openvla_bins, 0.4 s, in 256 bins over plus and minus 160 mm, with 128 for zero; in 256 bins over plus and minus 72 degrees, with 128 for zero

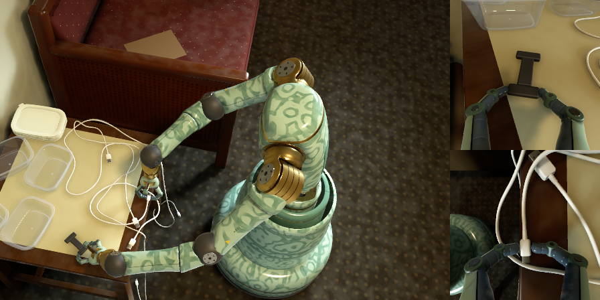R -241 157 1567, -14 80 58, -99 -14 -4, 11, tips 0 -11 84, 0 12 84. L -410 291 1455, -70 -9 71, 56 -68 47, 33, tips 0 20 96, 0 -24 96. Camera 1447, 10 -50 -86

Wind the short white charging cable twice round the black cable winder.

128 128 128 128 128 128 19 128 129 127 128 126 127 128 128 128 128 128 128 54 128 128 128 128 128 128
